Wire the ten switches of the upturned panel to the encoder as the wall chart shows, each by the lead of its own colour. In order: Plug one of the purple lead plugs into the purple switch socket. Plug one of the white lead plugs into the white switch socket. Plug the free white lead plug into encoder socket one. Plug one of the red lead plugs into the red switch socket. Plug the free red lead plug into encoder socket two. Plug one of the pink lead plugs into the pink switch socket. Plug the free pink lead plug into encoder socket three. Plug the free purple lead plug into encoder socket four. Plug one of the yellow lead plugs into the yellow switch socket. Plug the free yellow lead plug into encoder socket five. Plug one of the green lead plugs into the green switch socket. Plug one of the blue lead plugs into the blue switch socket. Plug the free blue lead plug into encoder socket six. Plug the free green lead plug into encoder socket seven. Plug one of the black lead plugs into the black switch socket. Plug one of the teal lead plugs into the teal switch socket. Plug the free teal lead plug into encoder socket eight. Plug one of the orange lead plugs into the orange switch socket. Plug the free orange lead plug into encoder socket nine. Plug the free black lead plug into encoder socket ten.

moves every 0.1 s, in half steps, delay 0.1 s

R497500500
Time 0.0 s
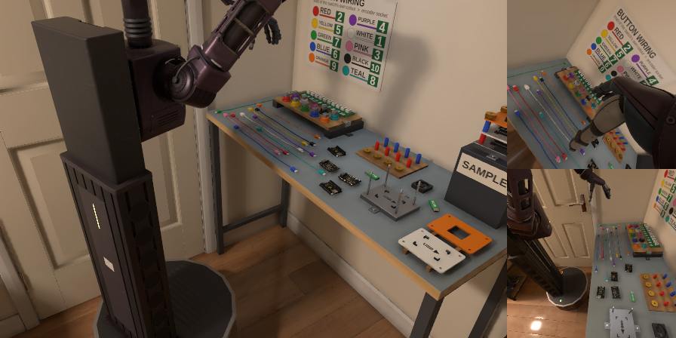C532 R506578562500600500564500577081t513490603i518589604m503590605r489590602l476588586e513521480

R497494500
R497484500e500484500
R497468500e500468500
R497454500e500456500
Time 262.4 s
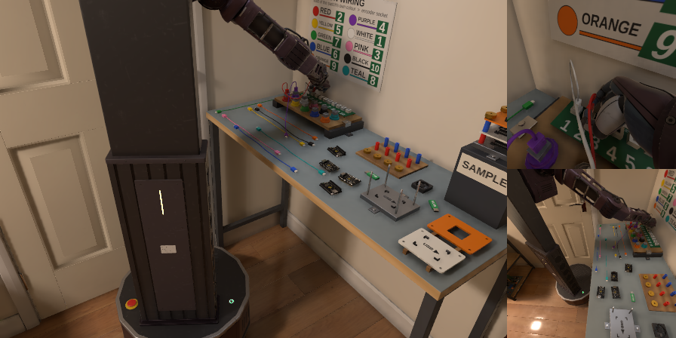C532 R564645639473584547578490562001t518530590i515551592m506537553r491536547l482535542e530582551

R497510500492502497500
hold
hold
hold
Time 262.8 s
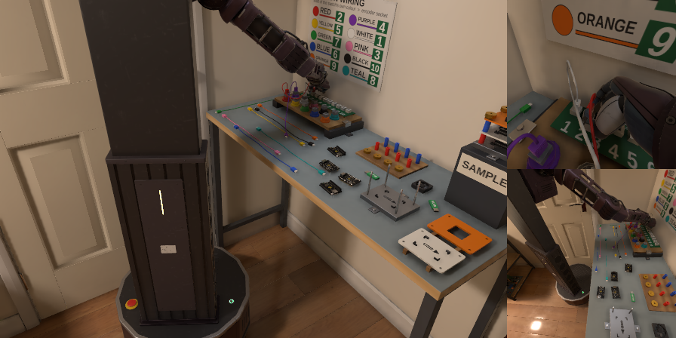C532 R564645639475584548581491558001t518530590i515551592m506537553r491536547l482535542e529583550

R498510499502498501500
R500508497503498502500
R498508499498496499500
R497510500489494495500
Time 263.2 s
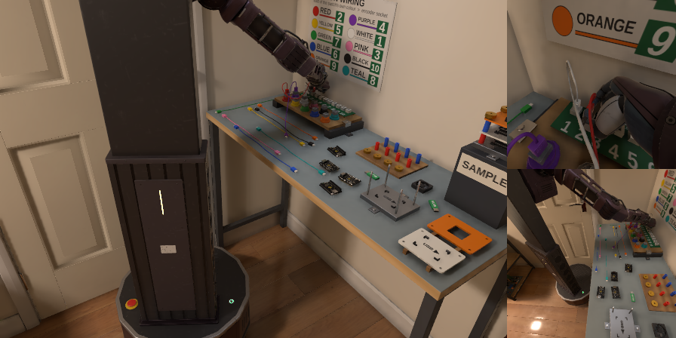C532 R564645639474583549580491559001t518530590i515551592m506537553r491536547l482535542e530583550

R497512500486490492500
R497514500491490496500
R498514499503494502500
R501514496515502510500
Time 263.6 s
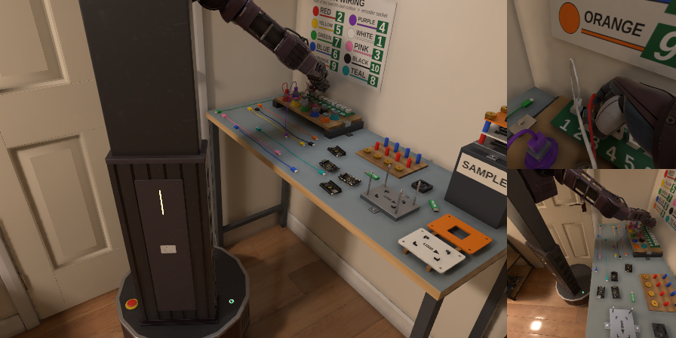C532 R564645639475587543577491564001t518530590i515551592m506537553r491536547l482535542e531581552

R501514496516510512500
R498514496511514508500
R496510499503510502500
R497508500492502497500e508490503
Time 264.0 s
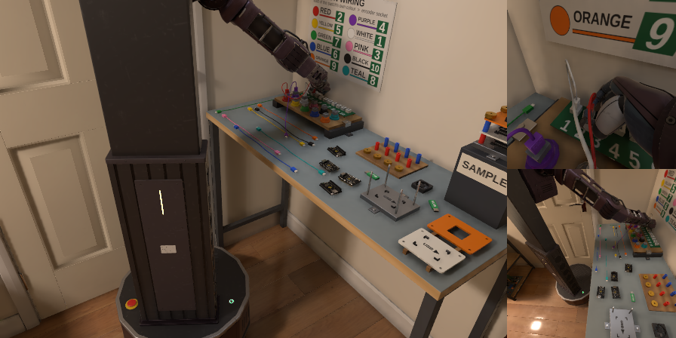C532 R564646639471580552580490559001t518530590i515550592m506537553r491536547l482535542e529583550

Re505490506
hold
hold
R498508499498500499500
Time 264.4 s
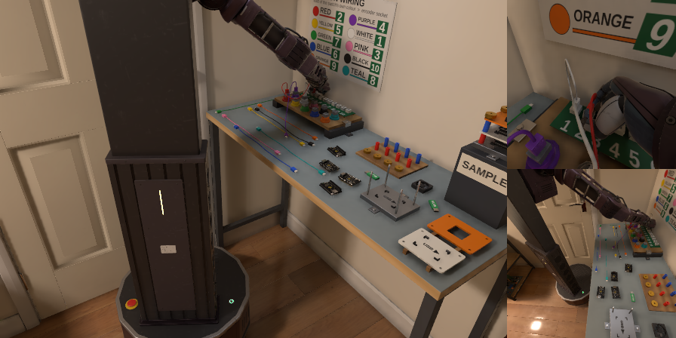C532 R564646639473582550581491558002t518530590i515550592m506537553r491536547l482535542e531581551

hold
hold
hold
R497504500t499514492i503485491
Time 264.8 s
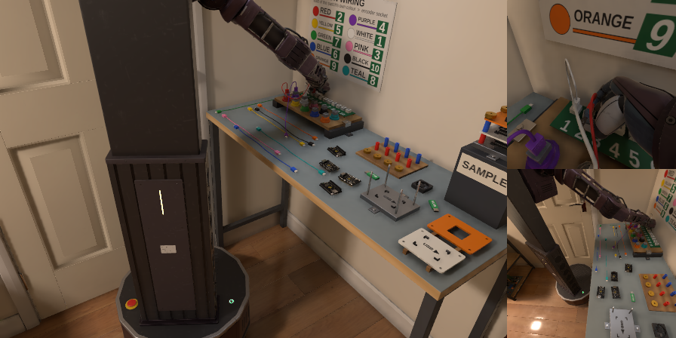C532 R564646639473582551581490558001t518530590i515550592m506537553r491536547l482535542e531581551

R497498500500500500500t499500500i500499500
Rt500498500i500502500
Rt500496500i500504500
Ri500504500
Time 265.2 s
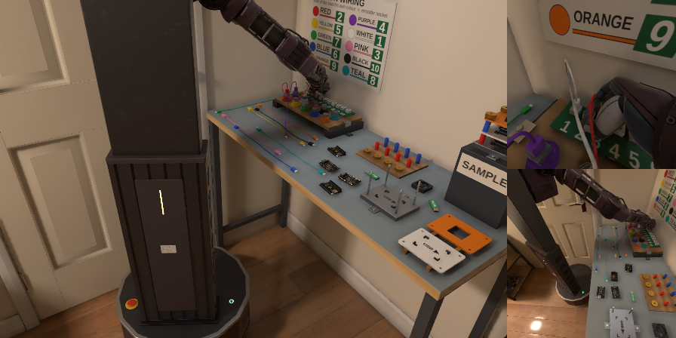C532 R564646639473582551581490558003t518528591i515550592m506537553r491536547l482535542e531582550

R497496498t500498500
R500492493t500499500m500500502r500500501l500500501
R506488485t498498500m500500505r500498503l500499503
R513480475m500499507r500497504l501498505
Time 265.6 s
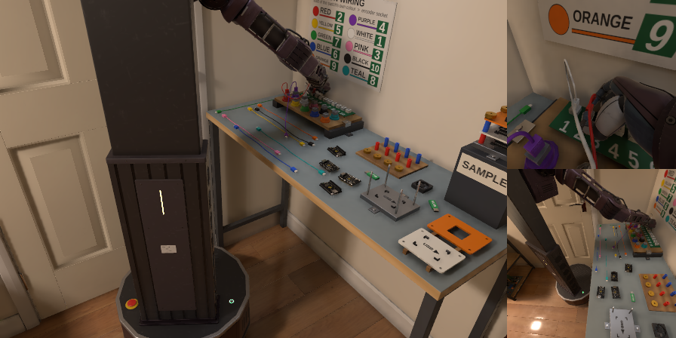C532 R564646638473582551581490558008t518525591i515554592m506537553r491536547l482535543e531582549

R518472464t497497500i499502499m500499506r500499504l500499503
R513462450t498498500m499500505r500500503l501498503
R506452436r500500502l501499502
R495448411502496497500r500500502l501499502
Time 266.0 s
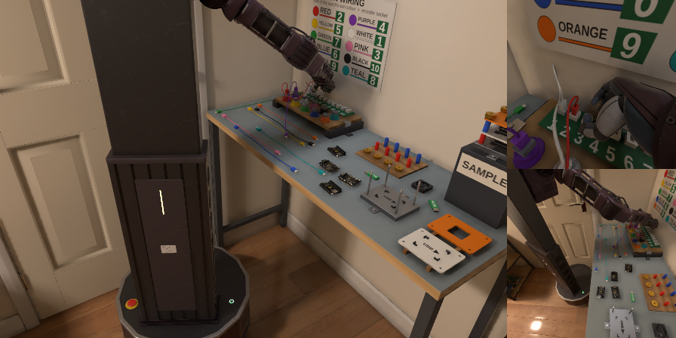C532 R568641632473582550581490558011t515523590i514556592m506536560r491534552l482533547e535579541

R483448392506492492500m500500501r500500502
R472454387512482479500l500500501
R463460396518474468500r500500502l500500501
R455468412521468461500
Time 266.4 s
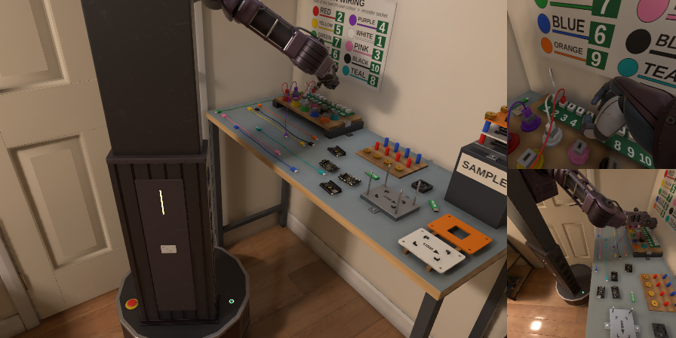C532 R567631612476582552577483562011t515522590i514556592m505537562r491534554l482532549e538574517

R451476431520468458500
R445482454518468457500
R437486475516468457500
R427492495513468458500
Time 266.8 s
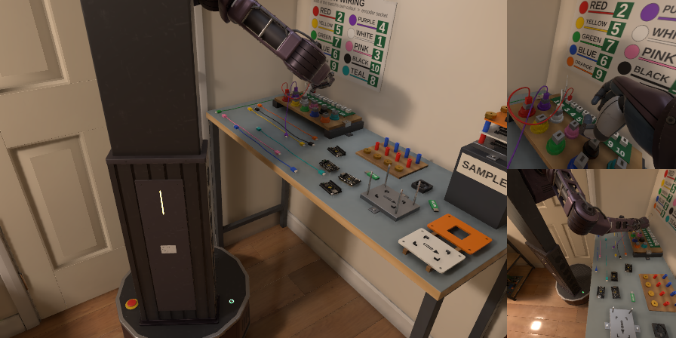C532 R558625597488580559553455572011t515522590i514557592m505537562r491534556l482532550e532572498

R419496511513466458500
R408500526510464458500
R405504533509462460500
R405508538508460461500
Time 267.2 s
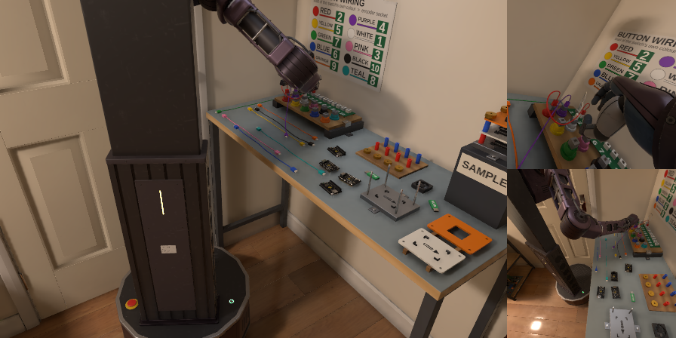C532 R543624598497577564519438576011t515522590i514557592m505537562r491534556l482532550e527576495

R411514535507458463500
R418516533507456466500
R422518528508454469500
R428518522506454470500
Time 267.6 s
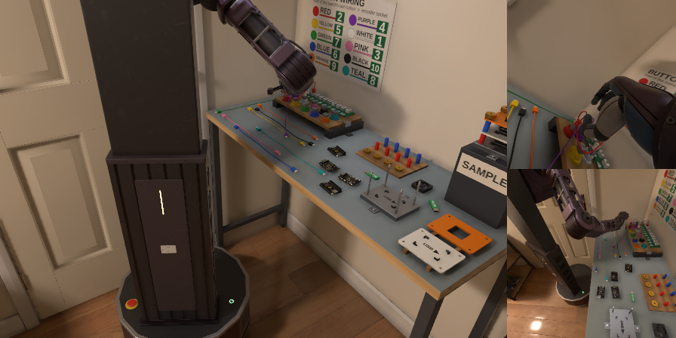C532 R525626605499574568480434572011t515522590i514557592m505537562r491534556l482532550e528579501

R431520518508454471500
R436520514509452470500
R439522511509452470500
R440522509511454471500
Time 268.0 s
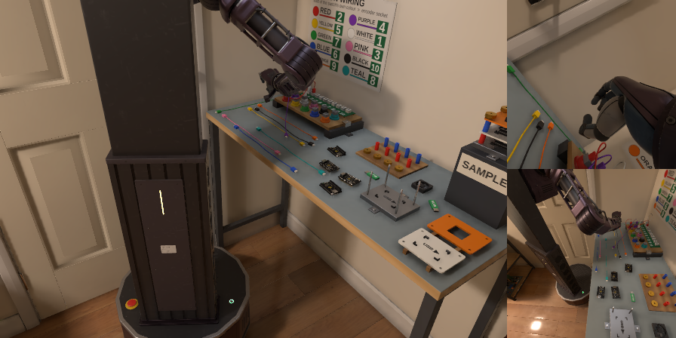C532 R511630609492570571446437556011t515522590i514557592m505537562r491534556l482532550e533578511

R441522507511454471500
R445522505510454473500
R446522504511452471500
R447524502512452472500
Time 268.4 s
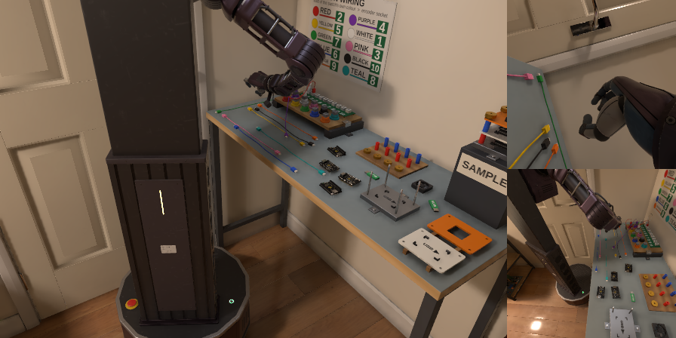C532 R499634611483567572420448529011t515522590i514557592m505537562r491534556l482532550e536577521

R447524502512454472500
R448526500512454472500
R450524499512454472500
R451526500512454472500
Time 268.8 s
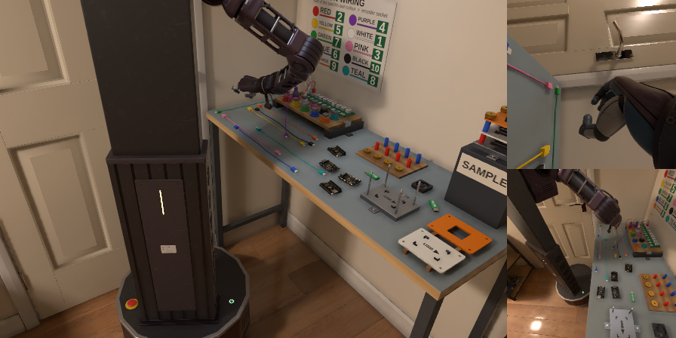C532 R488639611473565571407464496011t515522590i514557592m505537562r491534556l482532550e537578532

R452528498514454473500
R455530498514454473500
R456530496514456473500
R462530498512460476500
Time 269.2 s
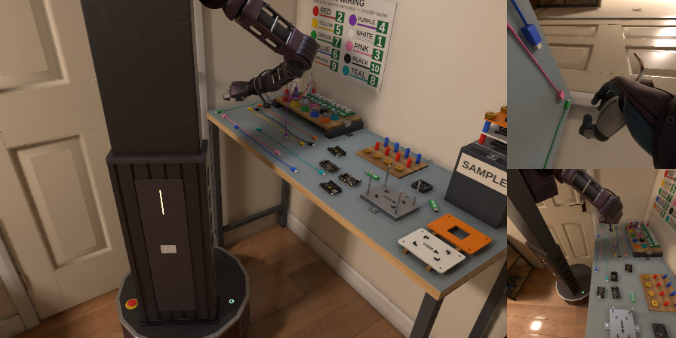C532 R478645610462564567408484463011t515522590i514557592m505537562r491534556l482532550e535579542

R470532498511466481500
R477534498505480489500
R482534497
R488522499
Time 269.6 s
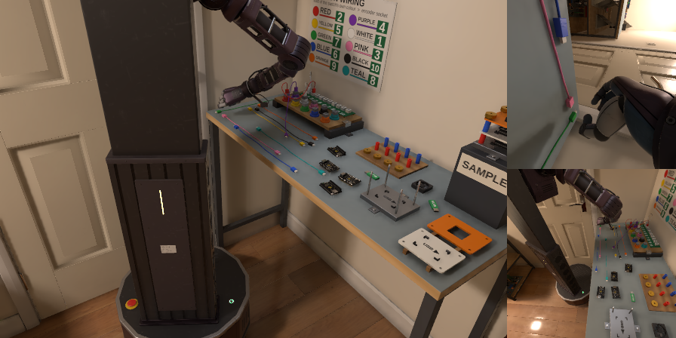C532 R472652610456564563418500442011t515522590i514557592m505537562r491534556l482532550e531582550

hold
R498500499501500498500
hold
hold
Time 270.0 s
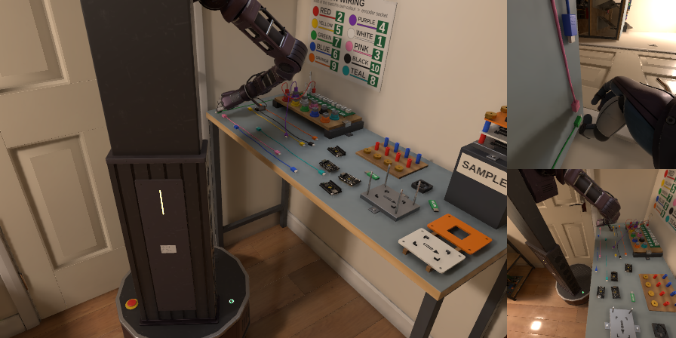C532 R471655610456564562418500442011t515522590i514557592m505537562r491534556l482532550e529584550

R498510499
R500522497
R498526496
R497522498
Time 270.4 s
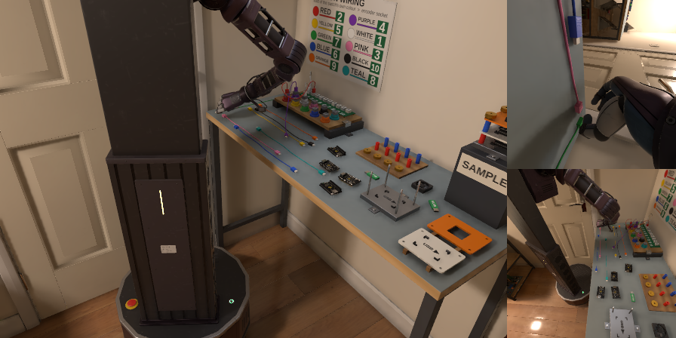C532 R471657609456564563418500442011t515522590i514557592m505537562r491534556l482532550e528585550

R494514498
R491506496
R487502491
R485500490
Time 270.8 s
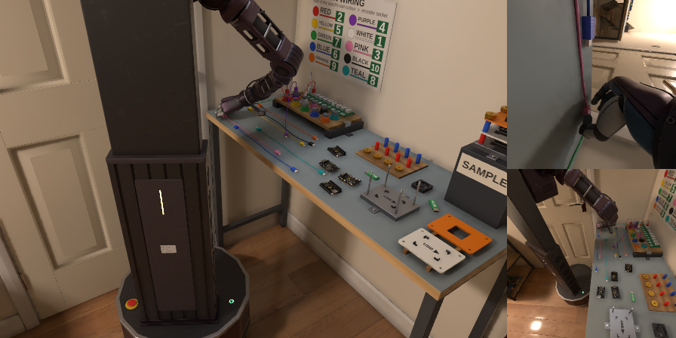C532 R470660609456564563418500442011t515522590i514557592m505537562r491534556l482532550e526587550

R487500491
R490500493
R495504497
R498506499
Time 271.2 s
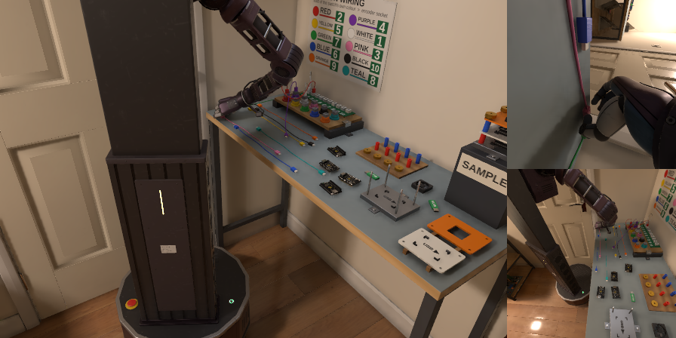C532 R468660607456564563418500442011t515522591i514557592m505537562r491534556l482532550e526587549

R500506500
hold
hold
Rt500505500i500495500
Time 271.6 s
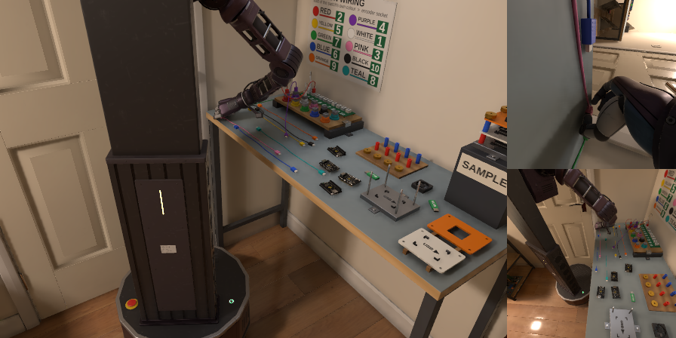C532 R468661607456564563418500442011t514522590i514557592m505537562r491534556l482532550e525588549

hold
hold
Ri501495500
Ri500495500
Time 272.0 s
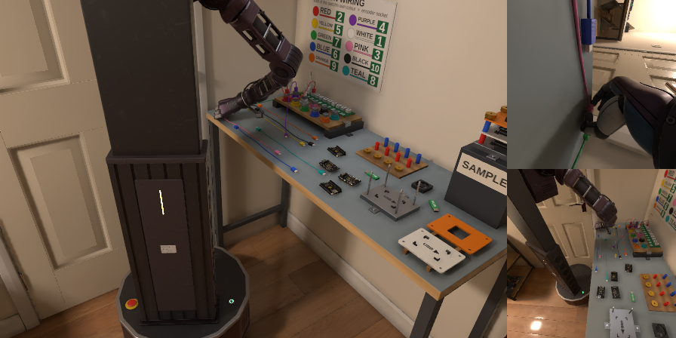C532 R468661607456564563418500442005t514527590i515552592m505537562r491534556l482532550e525588549

Rt500501500
Rt501501499i501497498
Rt501509495i502491494m500500498r500500498l500501499
Rt502515491i503485490m500500497l501500498
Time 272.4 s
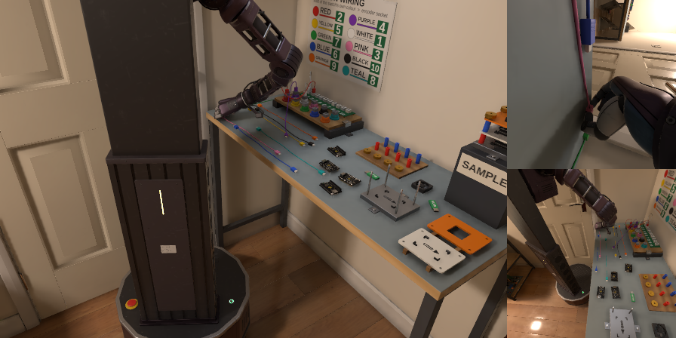C532 R468661607456564563418500442004t515527590i515550592m505537562r491534556l482532550e525588549

Rt501511494i502489493r500500497
Rt501505497i501493496m500500497l501500498
Rm500500497r500500498l500500498
Rr500500498l500500498
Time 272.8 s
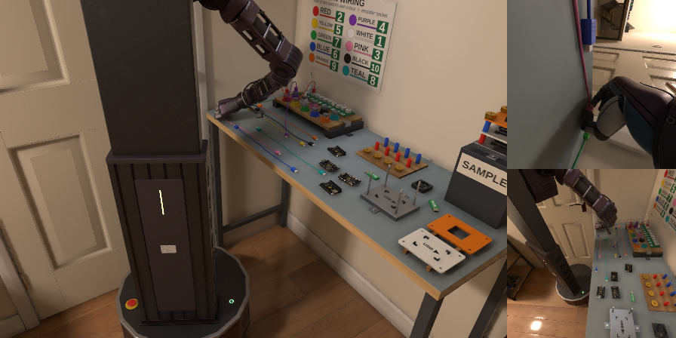C532 R468661607456564563418500442003t515528589i515549591m505537558r492534553l483533547e525588549

Rt500508497i501492496m500500497r500500498l500500498
Rt500508498r500500498
hold
R498492499499502502500m500500498r500500498l500501498
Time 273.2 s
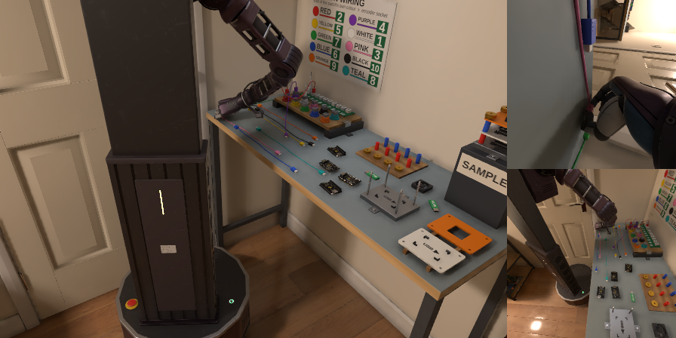C532 R468661607456564563418500442003t515528590i515549591m505537555r492534550l482533545e525588549

R503474500497506505500
R511456498495512511500
R522448496492522521500m500501499r500501499l500501499
R533450491488530531500t501509496i502489494r500501499
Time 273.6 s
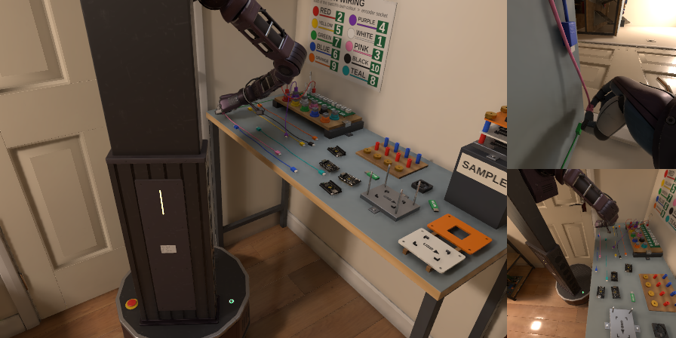C532 R470655607456564563415494447002t515528590i515549592m505537554r492534549l482534543e528586548

R544454490485536536500t501511495i502488493
R552458488483540537500t501513494i503486492r500501499l500501500
R557468489483542537500t501514492i502485490
R555474488485542538500t502516491i498484489
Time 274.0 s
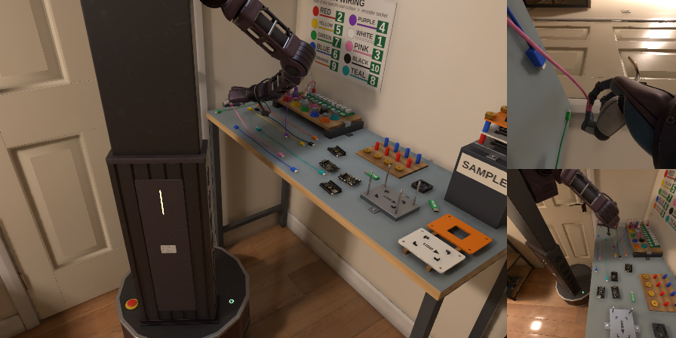C532 R479646605458561568409469472002t514528590i519549592m505538553r492535548l482535543e533583538

R555480488483542537500t504517490i502483488r500501499
R554484486485542536500
R554486486483542534500
R552486485483544534500
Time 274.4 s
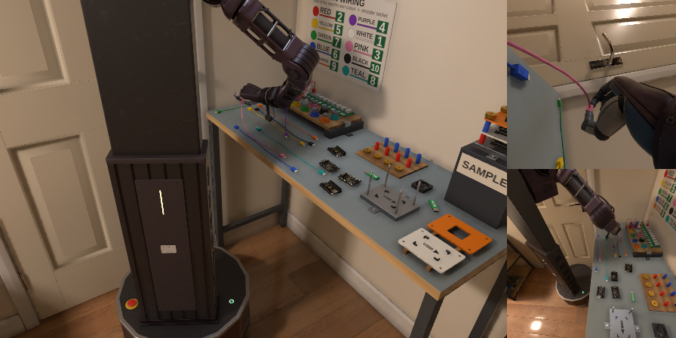C532 R490642603463559572417445503003t515528590i515549592m505538553r492536547l482535543e534582527

R551488487483544534500
R548490485484544533500
R545490485484544530500
R545490485484546530500
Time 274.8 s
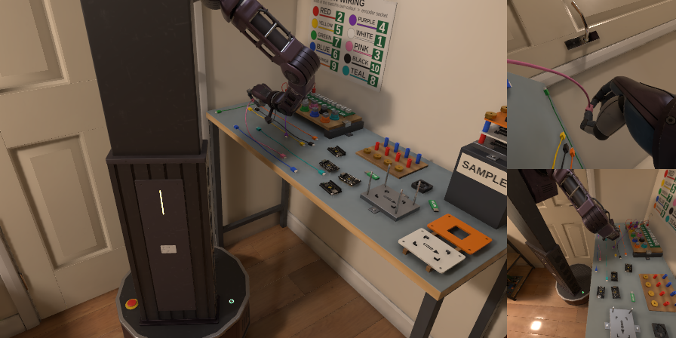C532 R501640600471560575437429533002t516528590i515548592m505538553r492536547l482535543e532581517

R542490486484546530500
R542490486485548531500
R541490487486546530500
R541492487486546530500
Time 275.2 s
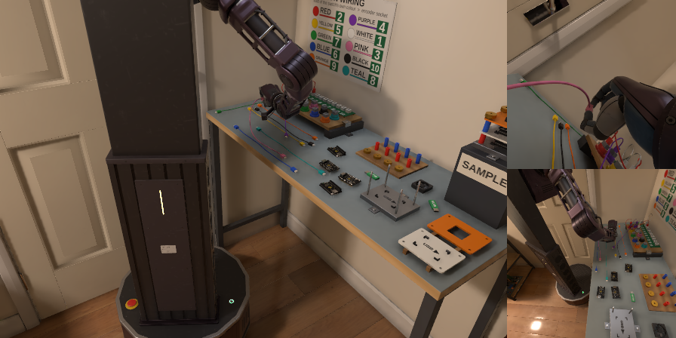C532 R511638597482564575468424557002t516528590i515548592m505538553r492536547l482535543e529581506

R540492489486548530500
R541490490486548530500
R543490491488546531500
R546490491488546531500
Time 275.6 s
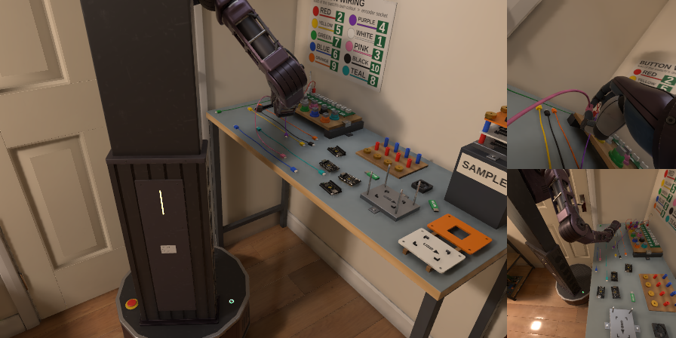C532 R520636594492569572505428569002t516528590i515548592m505538553r492536547l482535543e521583495

R547490492490546532500
R551490494489544534500
R556488498489542536500t500515492i503486490
R565486502489540539500t501516491i504484489
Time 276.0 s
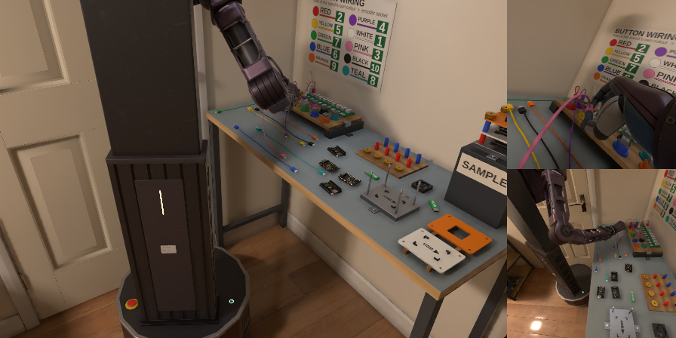C532 R531634592497573568542439567002t516528590i515548591m505538553r492536547l482535543e509588489

R571486506488536541500
R581486513488532545500
R588488521485526548500
R590492529484520547500
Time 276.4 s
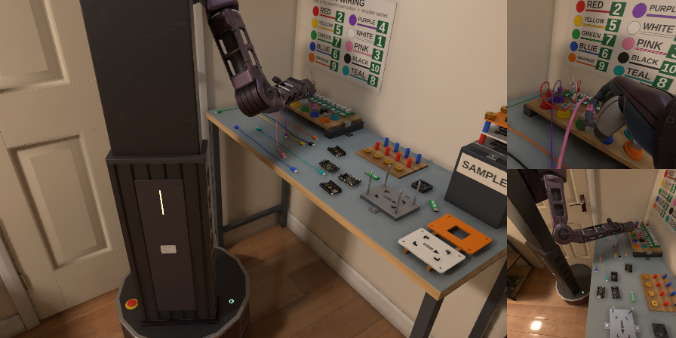C532 R546632593490577563573462557002t515528590i515548591m505538553r492536547l482535543e501595494

R586500538482514543500
R570510542482510539500
R549522545484506530500
R526530540488504521500
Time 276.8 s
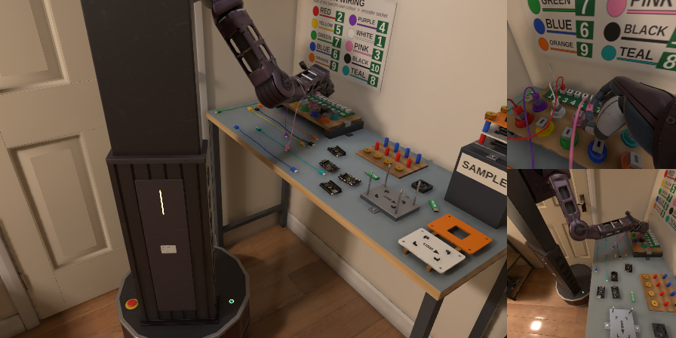C532 R562633601471578556585493553002t515528590i515548592m505538553r492536547l482535543e514595507

R506534533493502510500
R497528522
Rt501515491i503485489
R496504502t500511495i502489493m500500499l500500499
